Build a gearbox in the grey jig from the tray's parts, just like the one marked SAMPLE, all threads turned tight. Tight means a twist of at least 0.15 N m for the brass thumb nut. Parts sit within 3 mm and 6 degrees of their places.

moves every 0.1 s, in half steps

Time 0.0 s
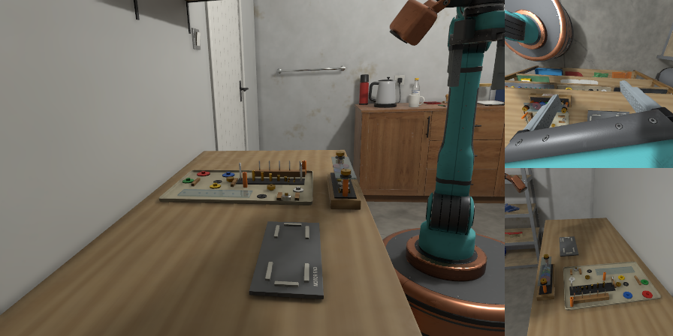C516 R607517421500600500512500401110

R502498502
E504509
E514533
E529567
E545602
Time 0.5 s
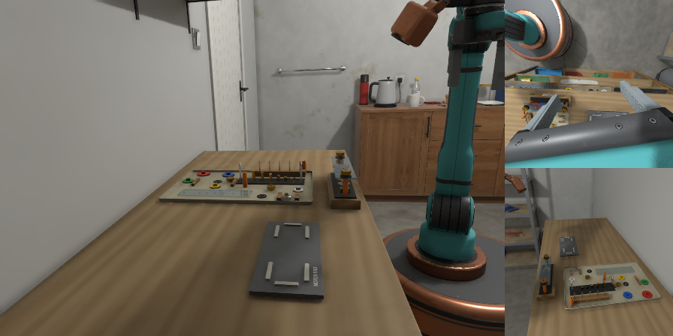C516 R607517421500600500512500401110

E556628
E562640
E561638
E553620
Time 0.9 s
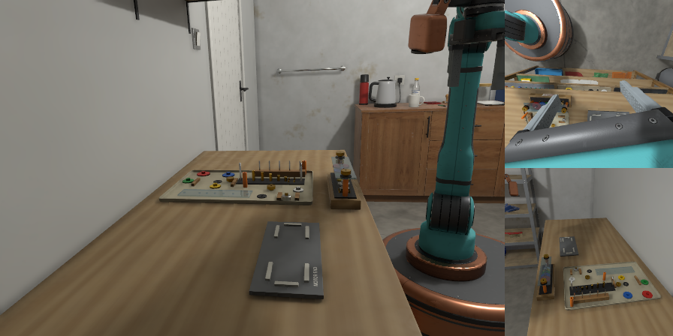C516 R607517421500600500512500401110

E539588
hold
hold
hold
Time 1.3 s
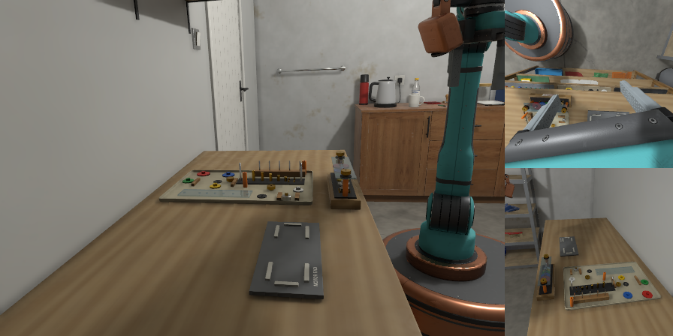C516 R607517421500600500512500401110

hold
hold
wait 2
R488502517500502500460
R470510533500502500460
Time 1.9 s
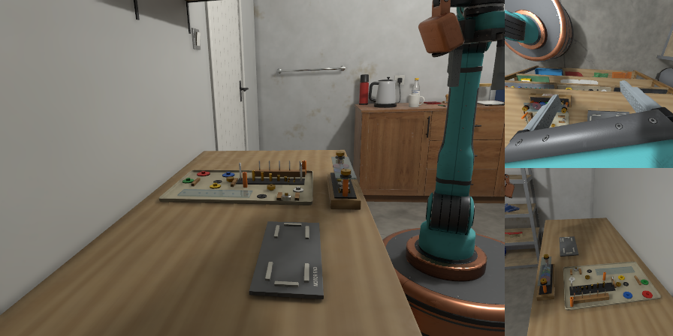C516 R607518422500600500512500401107

R443522558500504500461
R423530576500506500500
R410536587500508502500
R406536593500508502500
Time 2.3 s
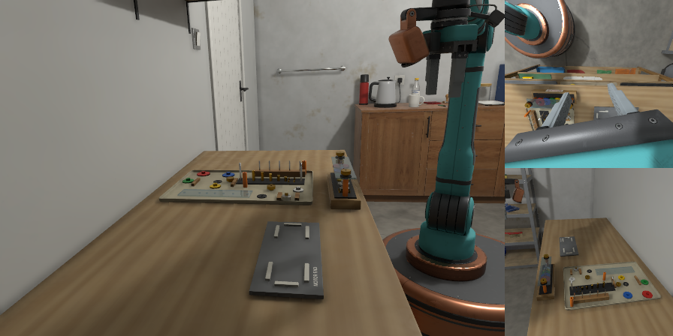C516 R595522433501600500509500400068

R406538594500508502500
R405538595500508502500
R402538594500508502500
R403538595502508502500
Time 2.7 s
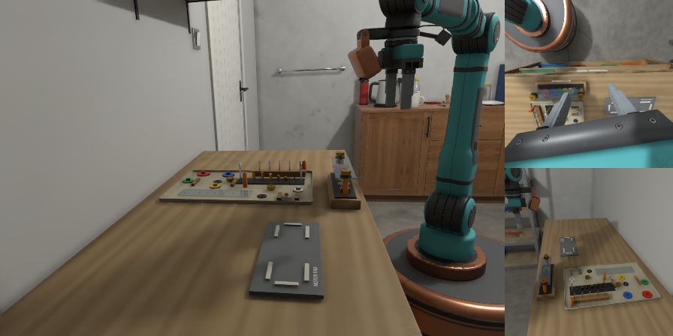C516 R579529448500600499504499400068

R402538594502508502500
R403538593502508502500
R403538595502508502500
R404538594502508502500
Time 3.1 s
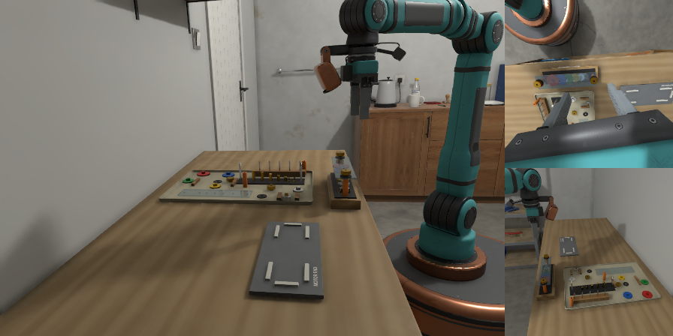C516 R562536464500600500499500400068

R403538595500508502500
R402538594500510502500
R403538593500510502500
R402538595502508502500
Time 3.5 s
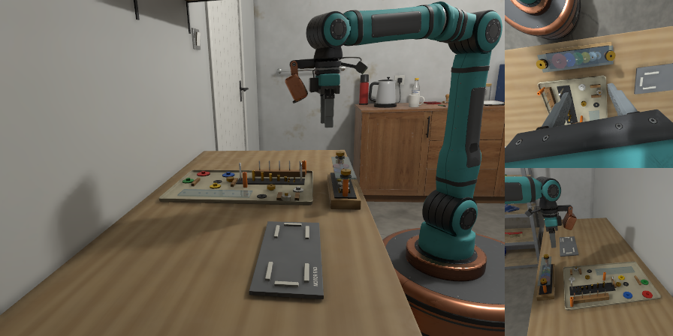C516 R545543479500600499494499400068

R402538594502508500500
R403538594502508500500
R401538593502508502500
R403540592502508502500
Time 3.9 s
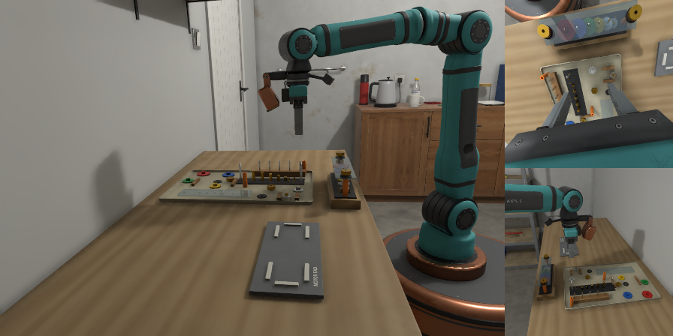C516 R530549493501600499490499401068

R405544591500508502500
R412554585500508502500
R427572570
R445586553502504502500
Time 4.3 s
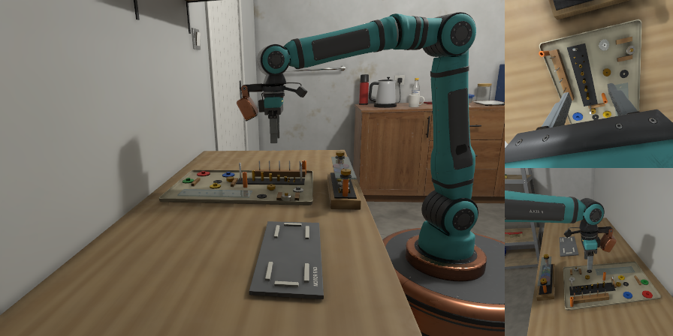C516 R513559510500600499485499401068

R466584532
R484568517
R495538507
R500516502
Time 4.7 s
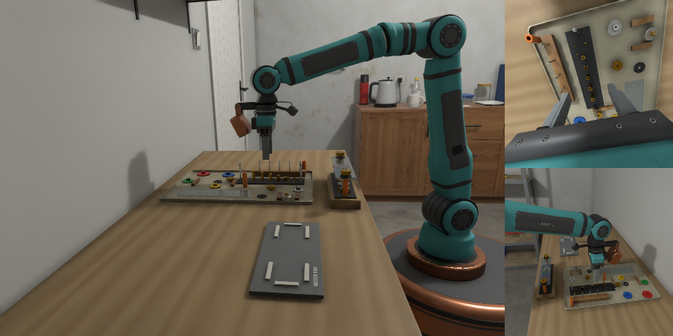C516 R509571514500600500484500401068

hold
hold
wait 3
R504496499
hold
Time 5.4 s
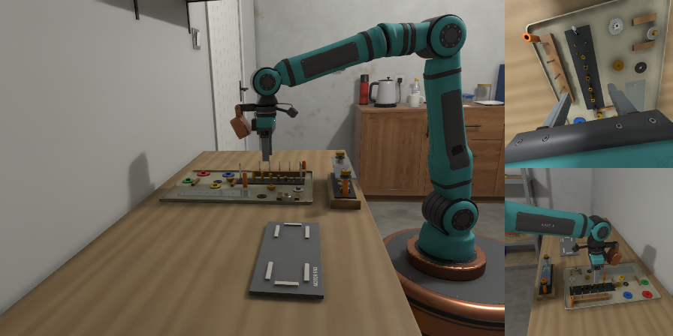C516 R508572514500600500484500401068

hold
R502496500
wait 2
R504512499
R506530501
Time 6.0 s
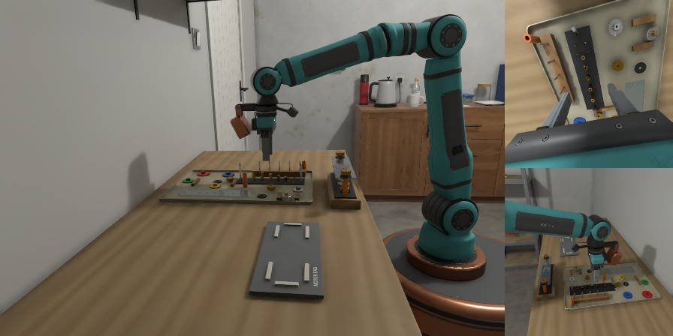C516 R509572514500600500484500401068

R508556501
R510574500
R510578500500502500500
R508572501
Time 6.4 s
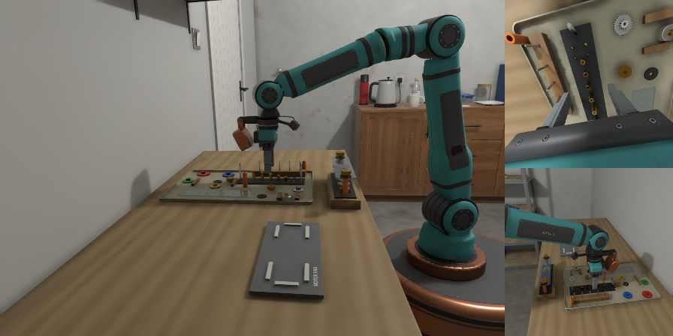C516 R510583514500600500484500401068

R506554501
R504538501
R502520500
hold
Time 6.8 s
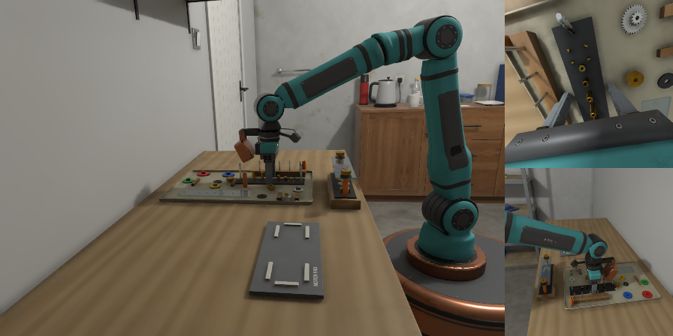C516 R510591514500600500483500401068

hold
hold
R502498502500500500460
R502498502500500500460
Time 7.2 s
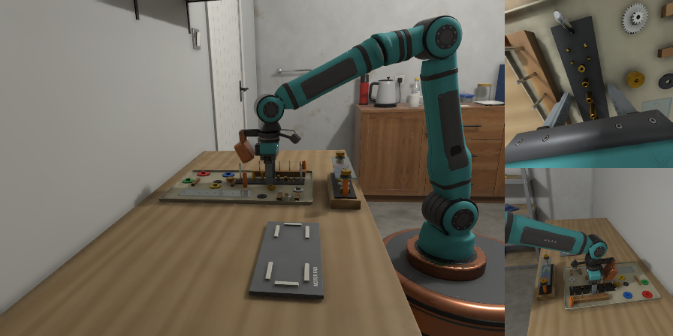C516 R510592514500600500483500401057

R502498502500500500460
R502498500500500500490
R502494500500500500490
R502476500500500500490
R502450498
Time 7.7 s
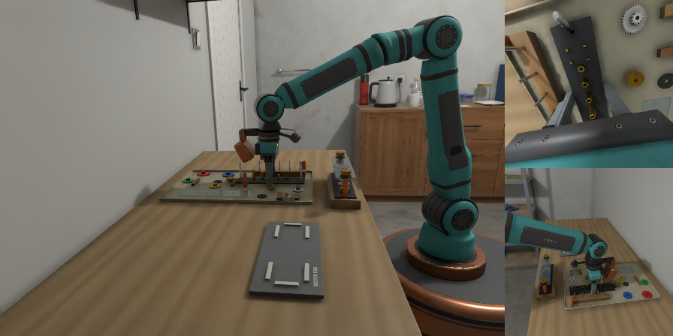C516 R510590514500600500483500401056

R501416492500502500500
R502396477500508500500
R503412438500524500500
R505446399500540502500
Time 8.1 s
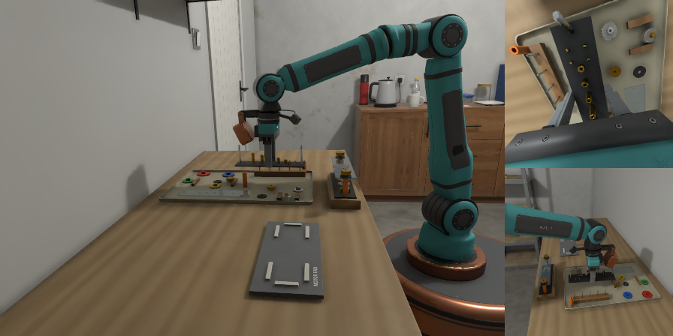C516 R511575508500600500475500403056

R505478370500550502500
R505492361499554502500
R506496360498554501500
R508498359498556501500
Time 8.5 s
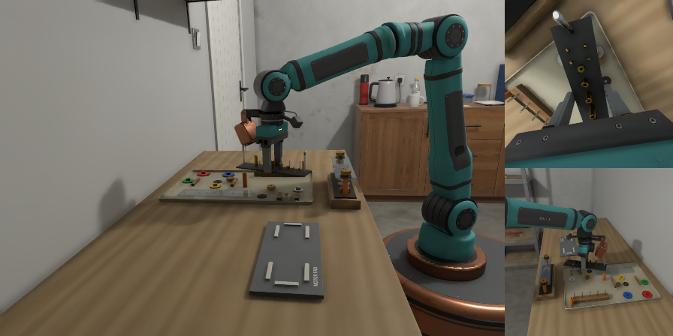C516 R511574485499600501446500416056

R508498359498556501500
R506498359498556501500
R505496360497554503500
R505498360499554501500
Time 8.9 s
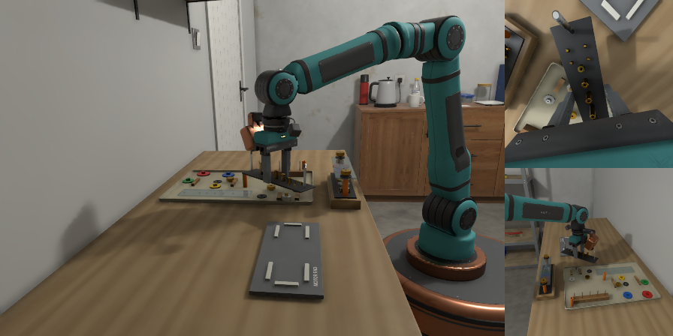C516 R512574460498600501422499438056

R506498361499554502500
R508498360499556502500
R506496359496556502500
R505496360496556503500
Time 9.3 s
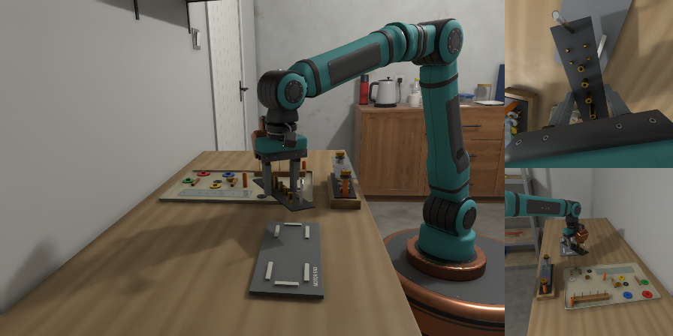C516 R513574436497600501406498467056

R506496360497554501500
R506498362498554501500
R507498362496554501500
R505502368496554501500
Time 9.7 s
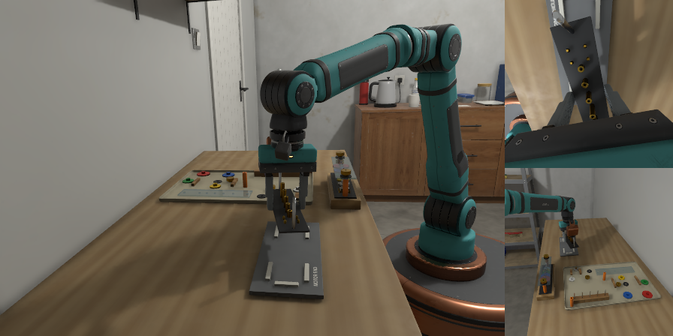C516 R514574412496600501400496499056

R505530394496542502500
R504558430498528500500
R503572468
R501564490
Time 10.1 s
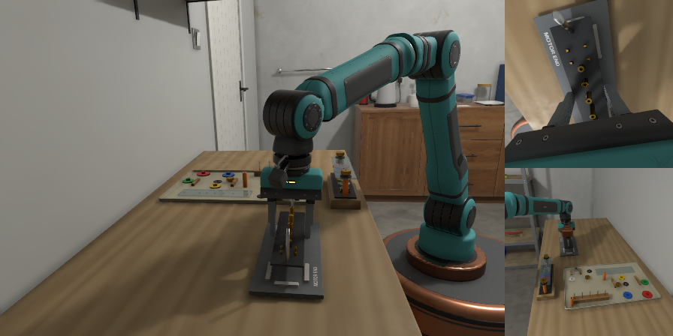C516 R514584400497600501401496516056

R500538500
hold
hold
R502496502
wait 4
R501494504
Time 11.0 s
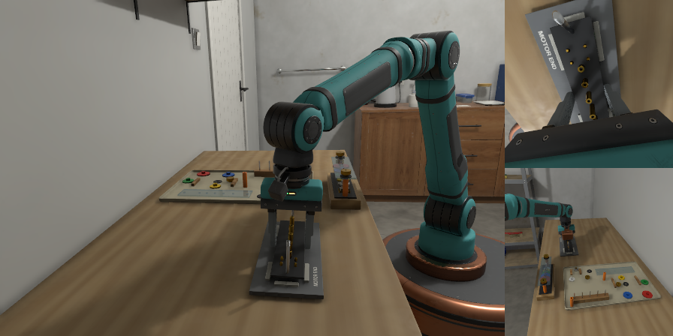C516 R514588400497600501401496515056

hold
hold
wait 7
R502498502
R501500504
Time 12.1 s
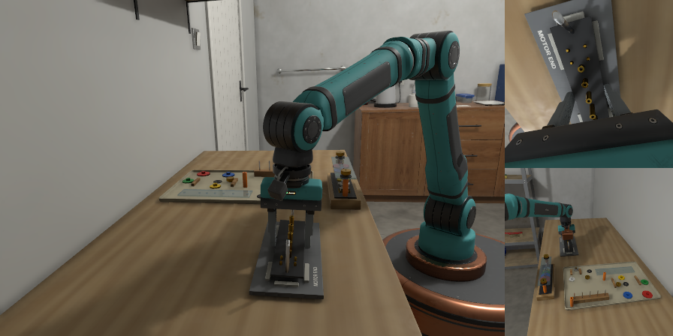C516 R514588400496600501401496515056

R501504506
R501504506
R503504504
R504500499
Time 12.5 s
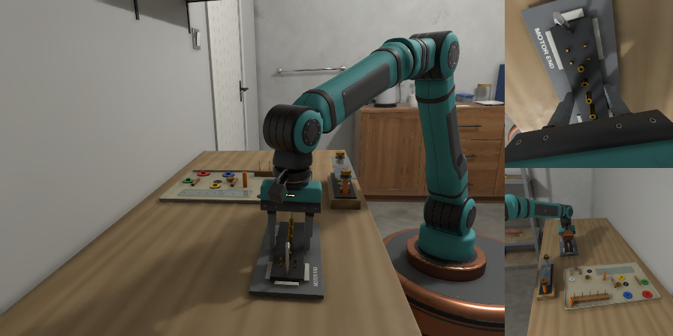C516 R514589400496600501401496515056

R504500499
R504500499
R502502502
hold
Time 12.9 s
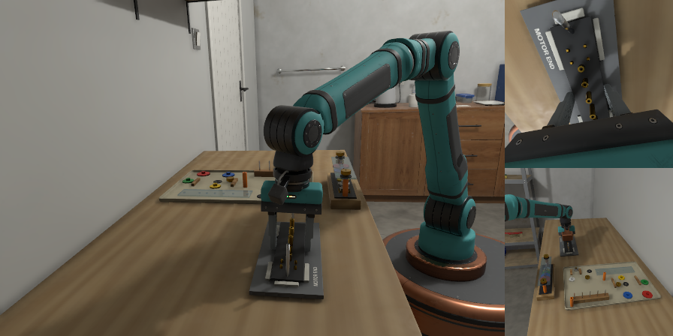C516 R514589400497600502401496516056

R500502502498500498500
R500502502497500496500
R500502502497500496500
hold
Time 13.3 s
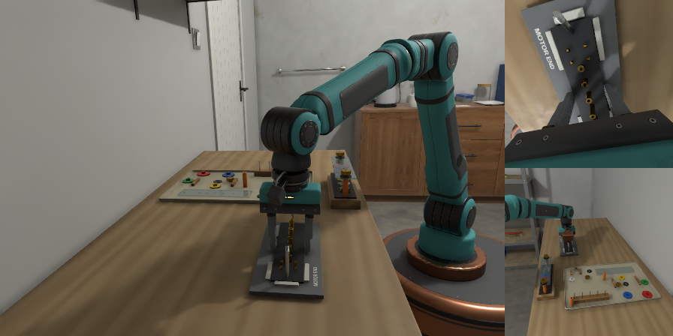C516 R514590400499600501401499516056

hold
R500492502
R500484502
R500480502499500504500
R502480502497500507500
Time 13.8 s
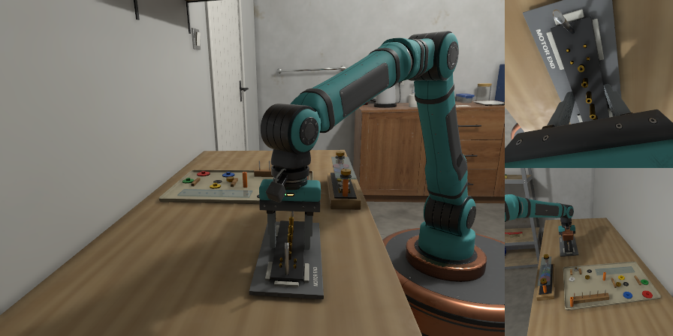C516 R514588400498600500401498516056

hold
R502492502499500504500
hold
hold
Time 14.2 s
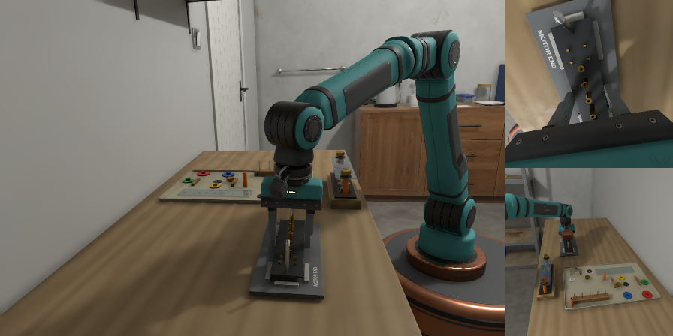C516 R514587400496600500401496516056

hold
R500498502
R500502502
R500504502
R500506502
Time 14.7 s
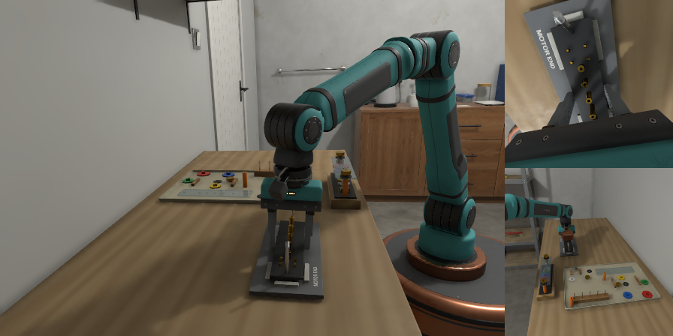C516 R514588400496600500401496516056

hold
R504502501
R506500499
hold
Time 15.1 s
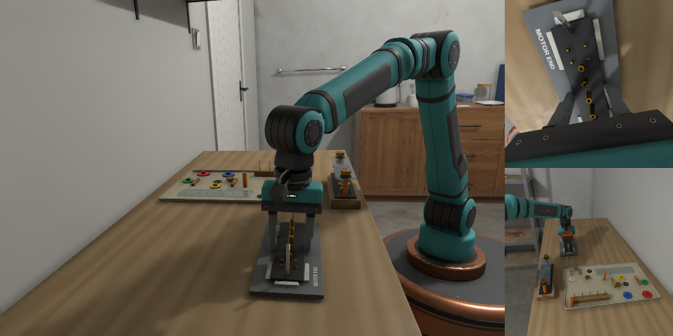C516 R514589400495600500401495516056

R502500500498500500500
R500502502498500498500
R500502502497500496500
R500502502497500496500
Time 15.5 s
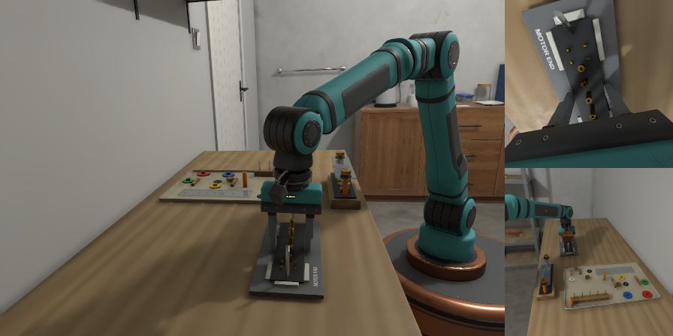C516 R514590400497600499401497516056

R500502502
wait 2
R500494502
R500486502
R500482502498500502500
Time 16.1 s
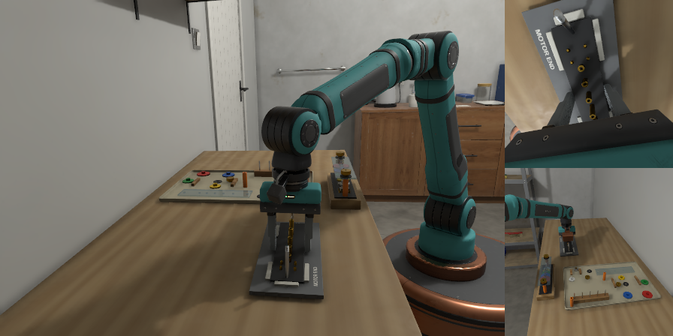C516 R514589400498600499401498516056

R502480502499500504500
hold
R502492502501500504500
hold
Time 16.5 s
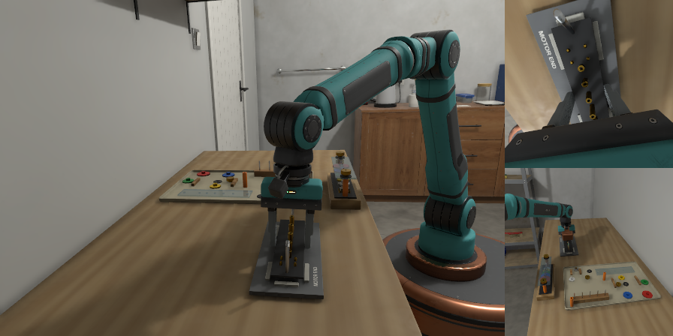C516 R514587400496600498401496516056

hold
hold
hold
R501500504496500501500
R501504504
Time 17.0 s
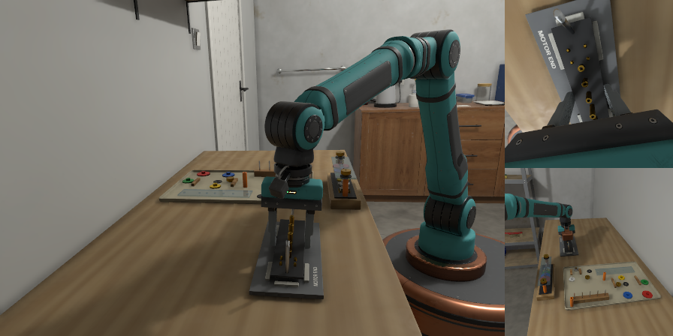C516 R514588400495600499401495516056

R501506504
hold
R504500499
R504498499
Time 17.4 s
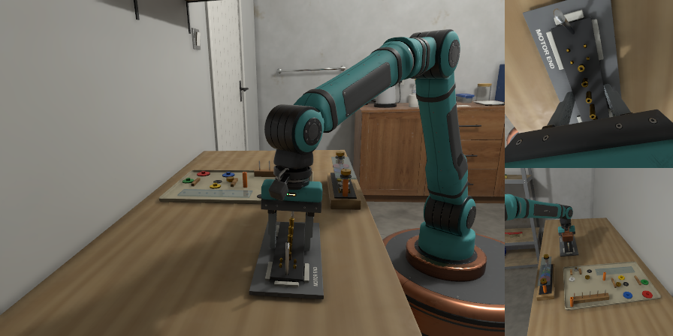C516 R514589400495600497401496516056

R504500499
R502502502
hold
R500502502498500498500
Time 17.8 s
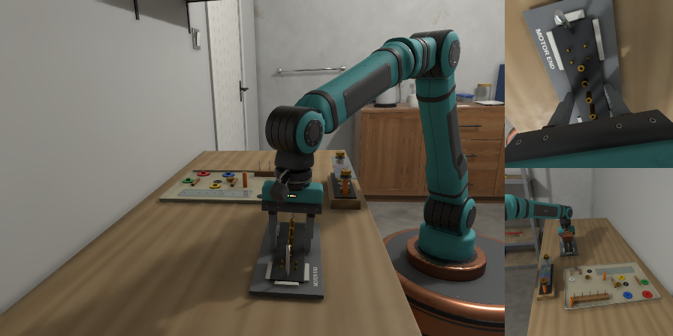C516 R514589400495600498401495516056

R500502502497500496500
hold
R500502502498500498500
hold
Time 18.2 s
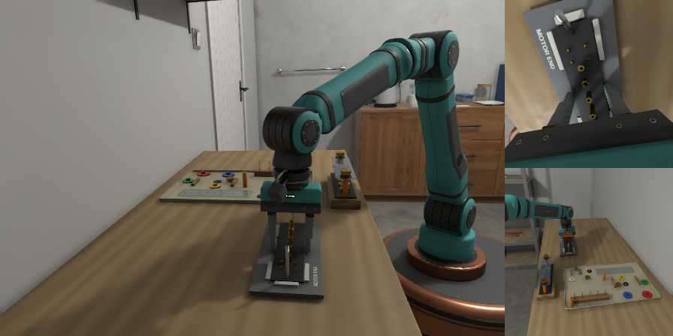C516 R514590400497600497401498516056

hold
R500492502
R500484502
R500480502499500504500
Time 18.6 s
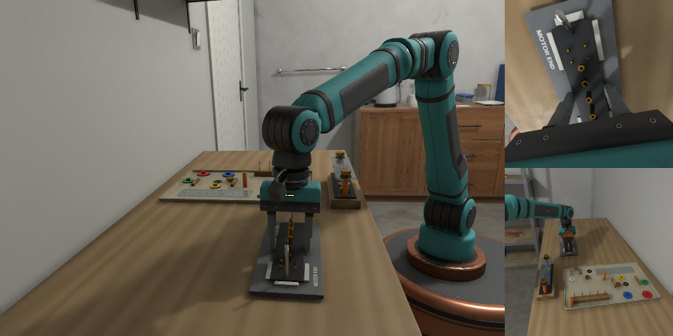C516 R514589400497600497401498516056

R502480502497500507500
hold
hold
hold
hold
